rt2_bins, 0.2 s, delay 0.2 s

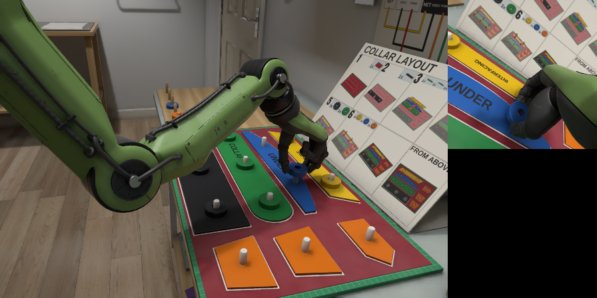R 589 -296 54, 0 0 -100, 90 -43 0, 34, tips 15 20 124, 24 69 126, 6 70 125, -10 43 56. Base. Camera 61 -635 397, 60 65 -45, 75 -66 3

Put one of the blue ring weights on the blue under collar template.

0 128 128 124 128 128 128 204 128 128 128 128 128 128 128 128 128 128 128 128 128 128 128
